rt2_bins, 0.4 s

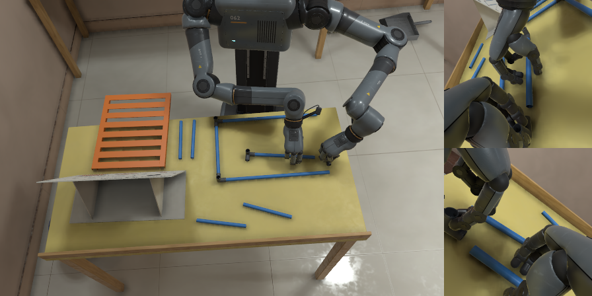R 497 195 796, -1 1 -100, 100 6 -1, 29, tips 17 24 124, 26 70 125, 6 69 125, -13 40 67. L 494 318 816, -3 2 -100, -47 88 3, 7, tips 17 -34 124, 25 -58 124, 6 -58 125, -14 -43 56. Base. Camera 1207 93 2051, -49 -12 -86, -14 99 -6

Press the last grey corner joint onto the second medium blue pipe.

0 128 128 126 128 128 128 205 128 133 128 128 125 128 128 124 128 128 128 128 128 128 128 128 128 128 255 128 128 128 128 128 128 128 128 128 128 128 128 128 128 128
